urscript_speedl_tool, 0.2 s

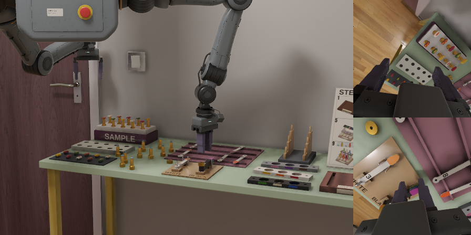R 105 518 2061, 0 100 1, 71 0 71, 27. L -384 299 2482, 0 100 0, 99 0 13, 94. Base. Camera 582, 0 19 98, 100 0 0

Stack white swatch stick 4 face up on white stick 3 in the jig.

speedl(in_tool([-0.064, 0.128, 0.000, 0.02, 0.02, -1.95]), a=5) # right
rq_move(183) # right
speedl(in_tool([0.000, 0.000, 0.000, 0.00, 0.00, 0.00]), a=5) # left
rq_move(0) # left
set_base([0.000, 0.000, 0.00])
